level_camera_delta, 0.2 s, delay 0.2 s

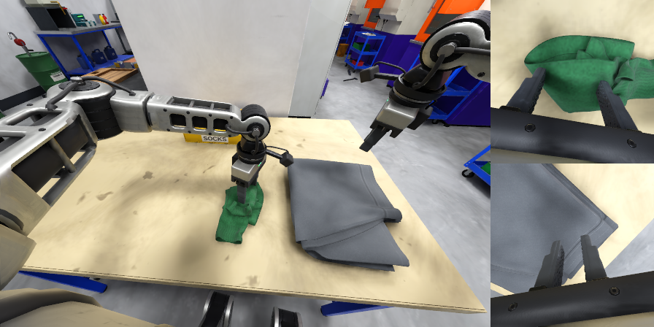R 304 246 322, 2 98 18, 66 -15 74, 23. L 8 386 282, -5 100 -8, -46 -10 -88, 65. Base. Head 11 45. Camera 428, 0 70 71, 100 0 0

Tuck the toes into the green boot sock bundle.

R500500500 L500509500500500500500 B500500500
